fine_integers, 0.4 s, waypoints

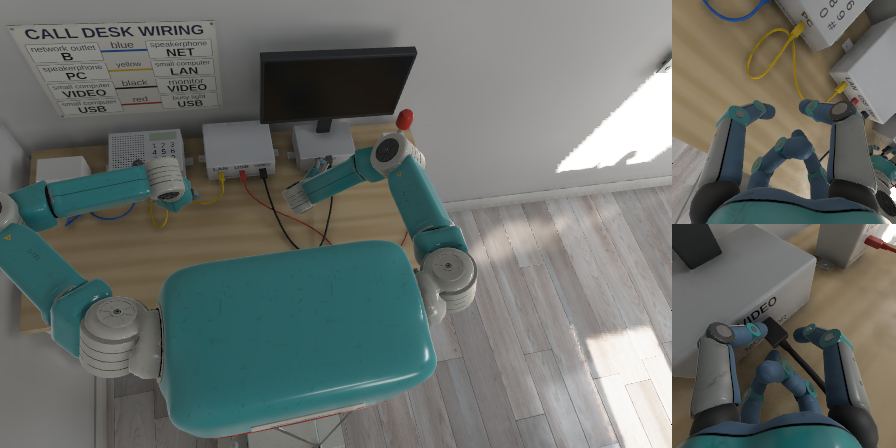R 525 -210 28, 61 -55 -58, -76 -20 -61, 2, tips 0 -32 121, 23 0 123, 0 -17 79, -14 0 123. L 416 199 170, 30 -1 -95, 95 0 30, 0, tips 0 30 123, 22 0 123, 0 17 79, -22 0 123. Base. Camera -165 91 1196, 40 -22 -89, -21 -97 15
52461,-21010,2834,-19272,19541,-14222,170,0,-3223,12124,2283,0,12291,0,-1712,7898,-1408,0,12282,41575,19914,16970,20515,20550,3108,0,0,3032,12279,2180,0,12310,0,1709,7900,-2158,0,12294,0,0,0

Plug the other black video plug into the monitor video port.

50057,-20214,6686,-19484,19715,-13288,0,0,-3057,12062,2219,0,12292,0,-1732,7916,-1404,0,12294,41590,19912,16957,20515,20549,3107,0,0,2933,12237,2176,0,12280,0,1684,7872,-2224,0,12208,20,0,1
